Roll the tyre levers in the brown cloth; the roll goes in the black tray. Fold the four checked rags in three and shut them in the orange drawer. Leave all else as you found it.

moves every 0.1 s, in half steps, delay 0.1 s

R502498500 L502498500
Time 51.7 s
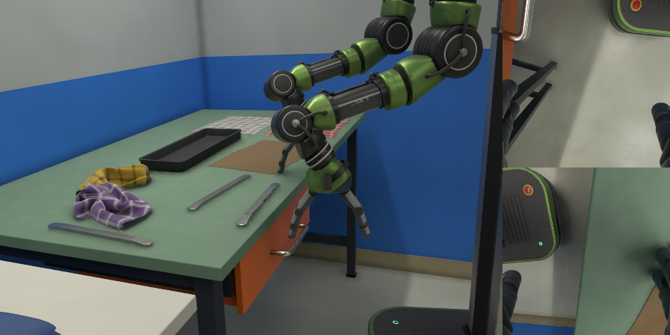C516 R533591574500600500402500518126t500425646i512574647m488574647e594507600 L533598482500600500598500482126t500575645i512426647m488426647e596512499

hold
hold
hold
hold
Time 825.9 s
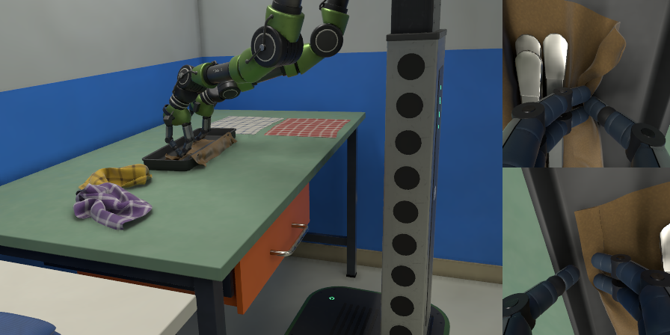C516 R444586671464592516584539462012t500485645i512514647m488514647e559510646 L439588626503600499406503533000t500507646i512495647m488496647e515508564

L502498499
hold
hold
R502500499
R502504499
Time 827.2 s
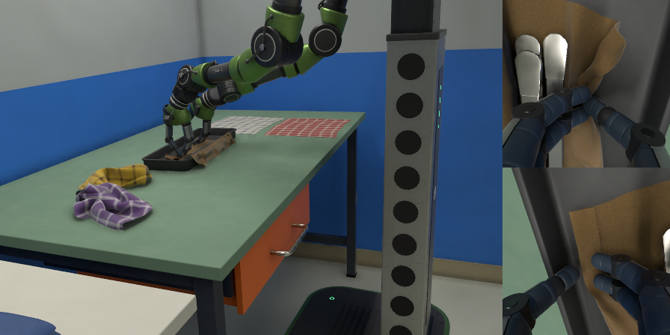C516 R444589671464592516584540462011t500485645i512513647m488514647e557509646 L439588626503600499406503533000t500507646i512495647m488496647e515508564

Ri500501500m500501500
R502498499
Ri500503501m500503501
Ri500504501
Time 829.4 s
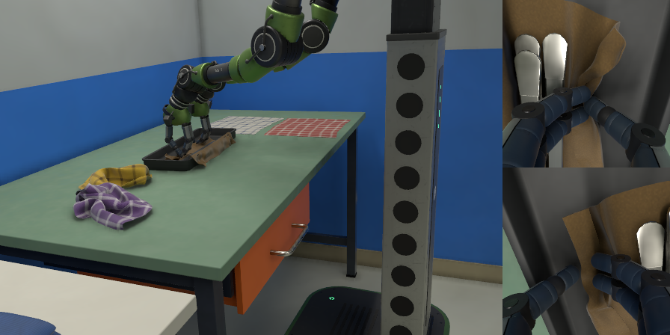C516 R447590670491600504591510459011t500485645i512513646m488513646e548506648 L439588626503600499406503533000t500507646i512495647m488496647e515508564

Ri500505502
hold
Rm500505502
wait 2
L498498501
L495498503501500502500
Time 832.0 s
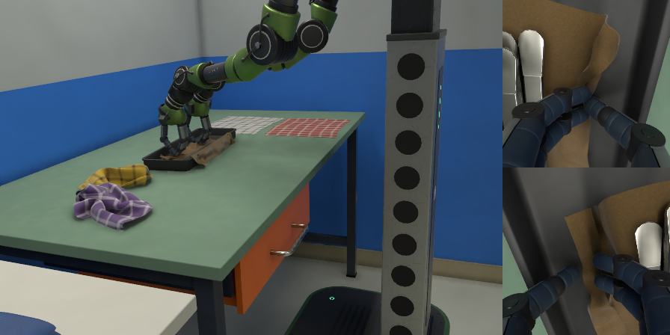C516 R447590670492600503591509459013t500485645i512515646m488515647e548506649 L434588628500600500406500533000t500507646i512495647m488496647e512507566

R503506501494500483500i500503502m500502502
R504506500493500481500
R504504500493500486500
Rm500502501
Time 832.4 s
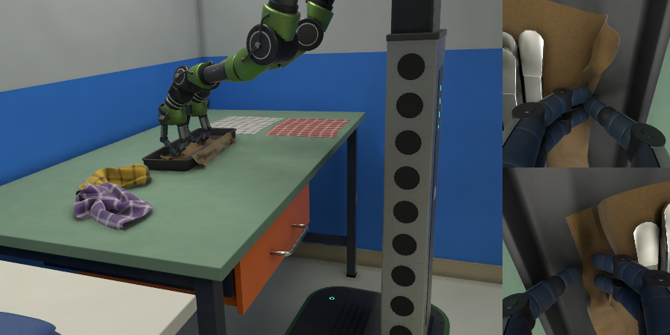C516 R447590670499600501591501459012t500485645i512515647m488514647e544504650 L434588628500600500406500533000t500507646i512495647m488496647e512507566

Ri500503501
hold
hold
R506504499t500505500i500495500m500495500
Ri500494500m500494500
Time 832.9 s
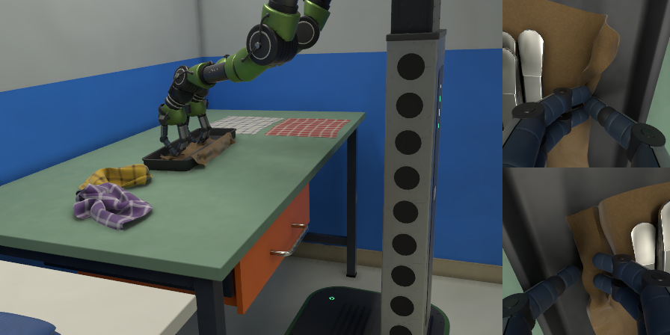C516 R447590670503600499591496459012t500485645i512515647m488514647e542503650 L434588628500600500406500533000t500507646i512495647m488496647e513507566

R508504498t500505500i500494500m500494500
R508504498t500505500i500495500m500494500
R509504496t500505500i500495500m500495500
R509504496t500505500i500495500m500495500
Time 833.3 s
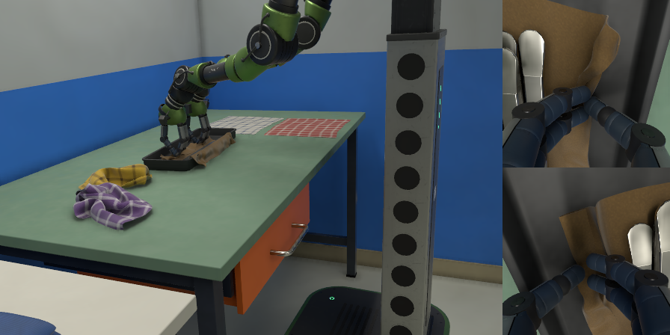C516 R448590670503600499591496459000t500491645i512508646m488507647e542503650 L434588628500600500406500533000t500507646i512495647m488496647e512507566

R509504496t500506500i500495500m500495500
Rt500502499i500495500
Rt500507497i500496498m500496498
R507506497t500513494i500492496m500491496
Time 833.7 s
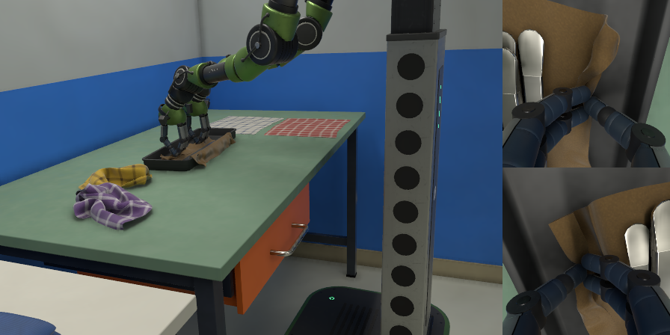C516 R449590669503600499591497459000t500491647i512503647m488503647e544504650 L434588628500600500406500533000t500507646i512495647m488496647e512507566

Rt500519491i500489494m500488494
hold
Rm500488494
hold
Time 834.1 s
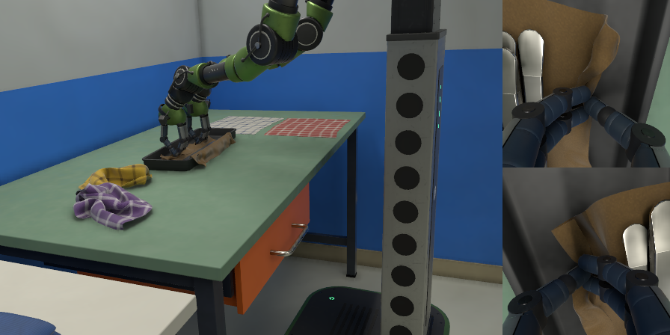C516 R449590669503600499591497459000t500496645i512501646m488502646e544504650 L434588628500600500406500533000t500507646i512495647m488496647e512507566

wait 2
R504502500
R503500501501502502500
R502496504 L500496500
R500492504502502504500
R499488507504500503500 L500494500
R497486508 L500494500
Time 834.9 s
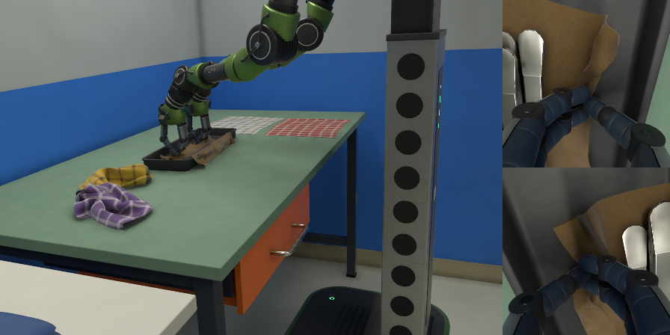C516 R449590670502600499591497459000t500496645i512501646m488501646e545504650 L434588628500600500406500533000t500507646i512495647m488496647e512507566

R495486509 L499492498
R495488509501500502500
R494490507 L499494498
R496492506t500499500i500502501m500502500
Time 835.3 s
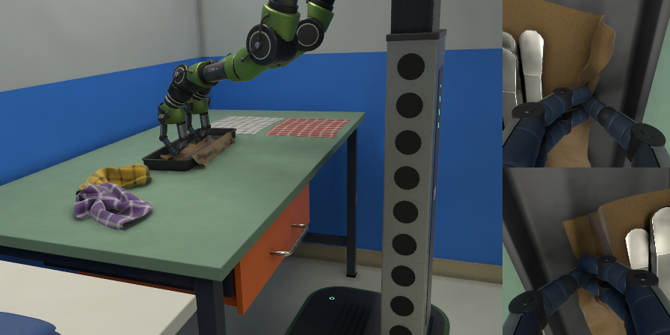C516 R448588671501600500591499459000t500496645i512501646m488501646e545504650 L434587628500600500406500533000t500507646i512495647m488496647e512507566

L500496500
R501496502t500502499i500500499m500500499
Rt500506497i500497498m500496498
Rt500504498i500498499m500498499
Rt500502499i500499500m500499500
